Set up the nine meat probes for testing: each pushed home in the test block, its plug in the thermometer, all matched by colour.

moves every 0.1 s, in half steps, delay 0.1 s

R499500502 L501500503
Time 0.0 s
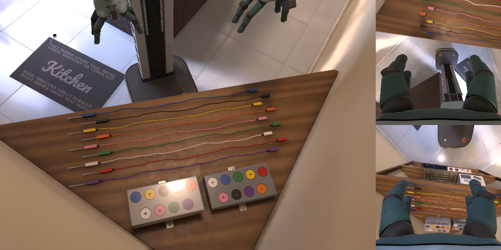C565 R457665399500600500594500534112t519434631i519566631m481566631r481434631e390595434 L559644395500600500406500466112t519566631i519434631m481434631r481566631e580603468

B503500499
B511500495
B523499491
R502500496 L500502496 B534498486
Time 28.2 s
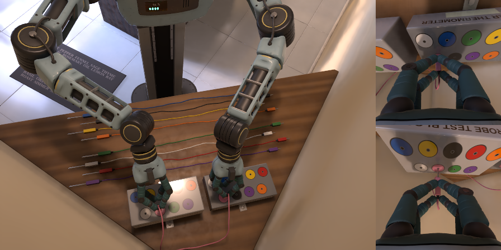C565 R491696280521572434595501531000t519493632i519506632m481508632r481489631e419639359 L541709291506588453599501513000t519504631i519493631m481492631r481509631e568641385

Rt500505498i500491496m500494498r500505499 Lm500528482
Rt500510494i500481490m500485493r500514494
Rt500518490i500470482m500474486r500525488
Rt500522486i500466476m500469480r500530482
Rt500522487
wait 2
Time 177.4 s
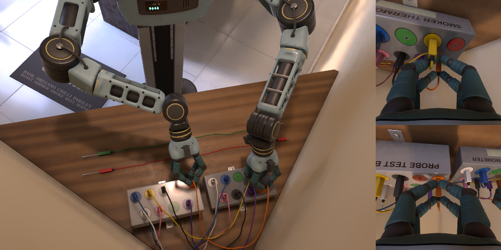C565 R514704297521571433595500530006t519488630i519510630m481512629r481488629e431646357 L569711297519588456592500539006t519513630i519490630m481488630r481512630e582637391

R484450546505496507500m500504501r500495501 L488440532508506497500i500495500m500495500r500505500
R475442555505492512500r500499500 L487428543512510495500m500499500r500501500
R465442556509486518500m500499500r500501500 L493428550518516491500i500501500m500502500r500498500
R454448551514482525500e464454509 L499434555524522487500e508456515
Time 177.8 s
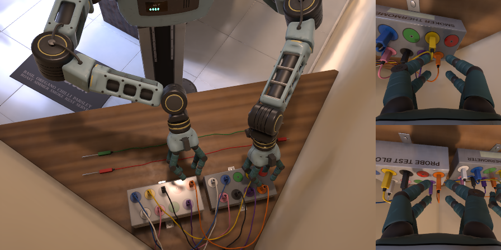C565 R512697303520574436595502532025t519479631i519521631m481522631r481478631e428642357 L568703301519589458593497536027t519521631i519478631m481477631r481523631e584632393

R448458541519478530500 L506448555530526484500m500501500
R445470530521476533500 L511462550533528483500
R445480521521474535500 L516474548536528482500
R445486517521472535500 L517478547536528482500
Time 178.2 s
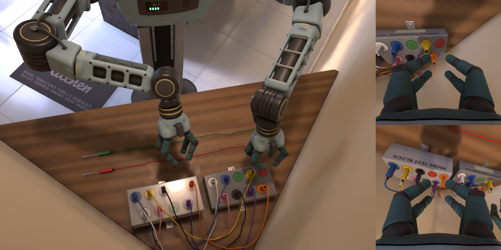C565 R504690310516582445589513544026t519479631i519521631m481522631r481479631e422635359 L569693310521593469597485521026t519521631i519479631m481479631r481521631e586625396

R445490515521472535500 L518482545536528482500
R446490513521474535500 L518482545535528484500
R446492513521474535500 L518482545535528484500
R448494514521474535500 L518482545534528481500
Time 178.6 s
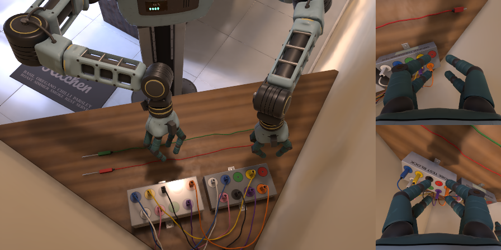C565 R495688313506590457577523560026t519479631i519521631m481522631r481479631e418632360 L572690318527595484596473500026t519521631i519479631m481479631r481521631e585623396

R447500516521474535500 L519484543534530481500
R445504515521476535500 L517484542534530481500
R444512514521476535500 L515484541533528483500
R444516514519474534500 L515486541533528483500
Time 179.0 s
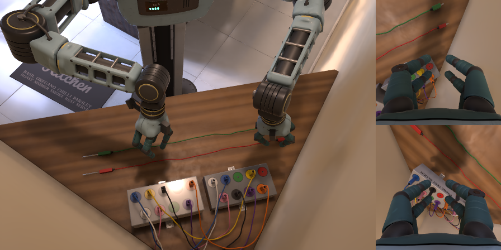C565 R485688316493594468561529574026t519479631i519521631m481522631r481479631e417630361 L576687325535593497591465478026t519521631i519479631m481479631r481521631e584621397

R444520514519474534500 L515492541534528481500
R445524515519474534500 L515498541534528481500
R445526515521474535500 L515506541534528481500
R446526513521474535500 L513512540533528483500
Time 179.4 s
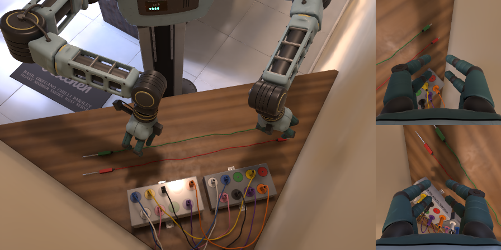C565 R476691318479595477543530585026t519479631i519521631m481522631r481479631e417631361 L579686332546589508581462456026t519521631i519479631m481479631r481521631e583620396

R446526513521474535500e511502496 L514520538535530484500
R448526514519474534500e511502496 L513528538534530481500
R447528516518474536500e511504496 L513532538534530481500
R447528516519474534500e511506496 L513536538534528481500
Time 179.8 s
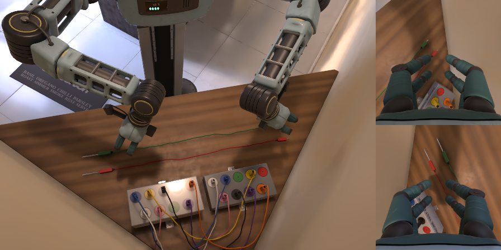C565 R466695320463591484523526594026t519479631i519521631m481522631r481479631e418631360 L581688338557581516568465436026t519521631i519479631m481479631r481521631e582620395

R447528516519474534500 L511536537533528483500
R448528514519474534500 L511536537533528483500
R448530514519474534500 L513538538533528483500
R448536514519474534500 L513538538533528483500
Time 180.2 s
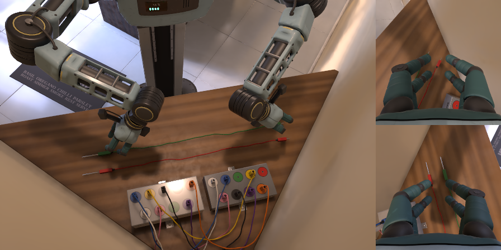C565 R457700323448584486503518598026t519479631i519521631m481522631r481479631e418632360 L584695344568570520552473419026t519521631i519479631m481479631r481521631e580623394

R447546512517476533500 L513540536533528483500
R446556509516478530500 L513544536533528483500
R453560504513484522500 L519554534533528483500
R462560501510488516500 L522564531530526486500
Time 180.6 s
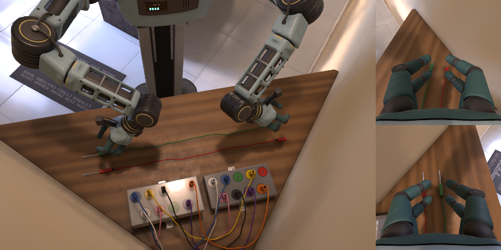C565 R448707324434574486487506599026t519479631i519521631m481522631r481479631e419635359 L586701350578559521535486408026t519521631i519479631m481479631r481521631e579626392

R471548499 L525568526523520489500
R480536499502496505500 L526564520515514492500e504552491
R488522501501498503500 L523550512509510496500e512552495
R495514502 L519538507504506496500e515544501
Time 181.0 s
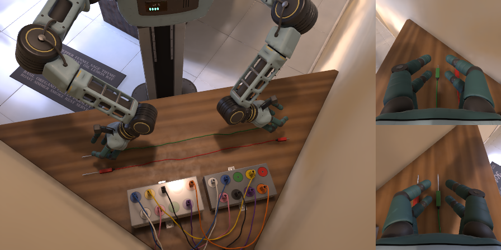C565 R442716324430570486481500598026t519479631i519521631m481522631r481479631e420639359 L590712354585549519522498403026t519521631i519479631m481479631r481521631e578633389

L513524504e511532501
R499502502 L507514504e506522501
Le505510503
hold
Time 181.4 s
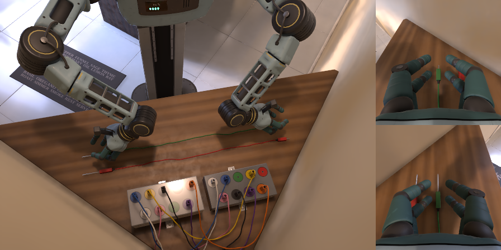C565 R441718324429569486481500598026t519479631i519521631m481522631r481479631e420640359 L593717355586547517520500402026t519521631i519479631m481479631r481521631e580639389

hold
hold
L501500503
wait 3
R502498501
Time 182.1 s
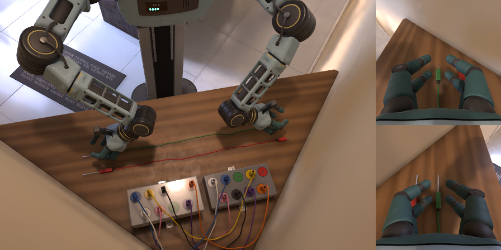C565 R441718324429569486481500598026t519479631i519521631m481522631r481479631e420640359 L593718355586547517520500402026t519521631i519479631m481479631r481521631e580640390

hold
hold
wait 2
R499508502t500503499i500496499m500495499r500505499 L499508502t500497499i500504499m500504499r500496499
R499516502500502500500t500510496i500484494m500483494r500517494 L499516502502500501500t500490497i500514496m500514496r500486496
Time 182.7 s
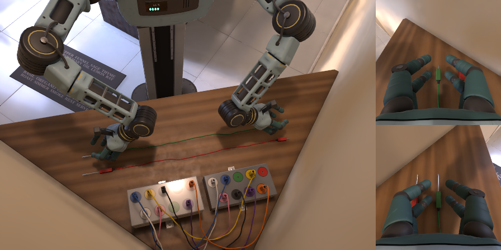C565 R441718324429569486481500598026t519479631i519521631m481522631r481479631e420640359 L593718355586547517520500402026t519521631i519479631m481479631r481521631e580640390

R499524502t500504499i500493498m500493498r500507498 L499524502t500496499i500505499m500506499r500494499
R500526500t500511497i500483494m500484494r500517494 L499526502t500491497i500514495m500514495r500486495
R501524503t500496503i500507503m500507503r500492503 L499524502t500504502i500494502m500494502r500506502
R501520503m500509503 L501520503
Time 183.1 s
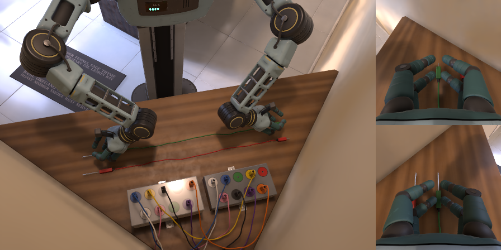C565 R441722323429569487482500598007t519487629i519510628m481510628r481491628e421643358 L593721355586547518520501402009t519514629i519488629m481488629r481512629e579642389

R499514502 L501512503
R499510502 L501508503
L499504502t500501500
hold
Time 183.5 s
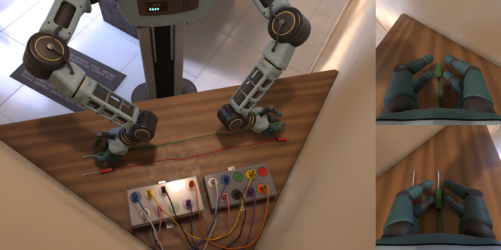C565 R441725323429569487482500598019t519482631i519517631m481518631r481482631e422644358 L593724355586547518520501402020t519518631i519482631m481482631r481518631e579644389

hold
hold
Rm500484496
Ri500501500m500479491r500508500
Rm500479490r500521491
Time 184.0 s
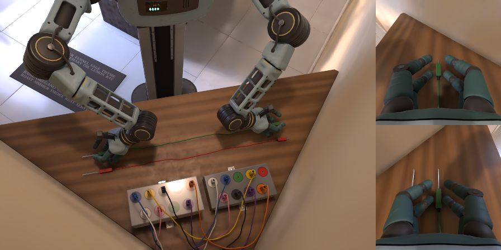C565 R441725323429569487481500598020t519482631i519518631m481512629r481482631e422644358 L593724355586547518520501402021t519518631i519481631m481482631r481519631e579644389

Rm500482489r500521491
Rm500481488
Rr500520491
hold
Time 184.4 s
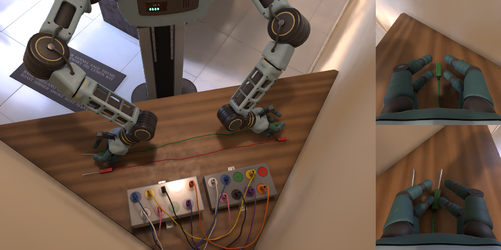C565 R441725323429569487481500598021t519482631i519519631m481505626r481484631e422644358 L593724355586547518520501402021t519518631i519481631m481482631r481519631e579644389

hold
Rm500482489
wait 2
Lm500517496r500483496
Lm500521491r500479491
Lm500521490r500479490
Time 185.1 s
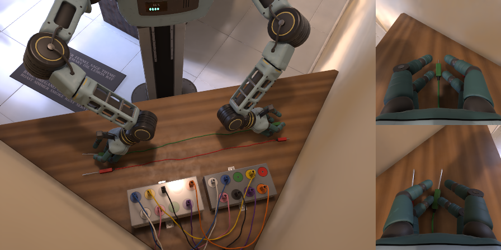C565 R441725323429569487481500598021t519482631i519519631m481505626r481483631e422644358 L593724355586547518520501402021t519518631i519481631m481488630r481512630e579644389

Lm500521489r500479489
hold
hold
Lm500520489
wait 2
Rm500514502r500497500
Rr500496500
Rm500513501r500495500
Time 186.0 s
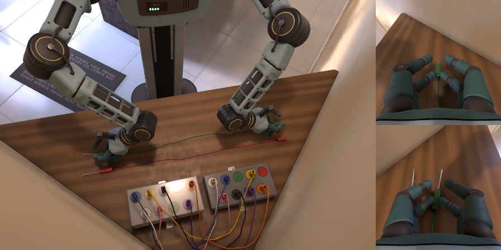C565 R441725323429569487481500598021t519482631i519519631m481507626r481483631e422644358 L593724355586547518520501402021t519518631i519481631m481489629r481511629e579644389

Rm500512501r500497500
Rm500504500
Rm500500501r500501500
Rm500497500r500502500
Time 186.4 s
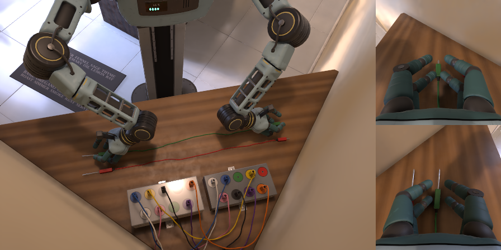C565 R441725323429569487481500598021t519482631i519519631m481520628r481480631e422644358 L593724355586547518520501402021t519518631i519481631m481489629r481511629e579644389

hold
Rr500502500
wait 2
R499498502498504499500t500497499i500502500m500502503r500497500
R500498500498508499500r500497500
R500498500500512500500t500498500
R500498500500512500500
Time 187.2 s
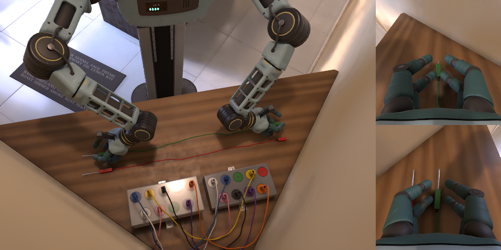C565 R441725323429570488483500599024t519480631i519520631m481520630r481480631e422645358 L593724355586547518520501402021t519518631i519481631m481489629r481511629e579644389

R502498501
hold
hold
R499498502
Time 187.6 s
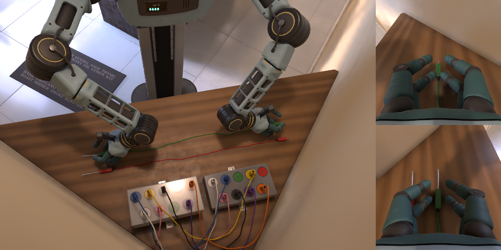C565 R442725323429570492489500599025t519479631i519521631m481521631r481479631e423645358 L593724355586547518520501402021t519518631i519481631m481489629r481511629e579644389

hold
Rm500492500r500508500
Rm500478492r500522492
Rm500479491r500522491
Rm500479490r500521490
Rm500480489r500520489
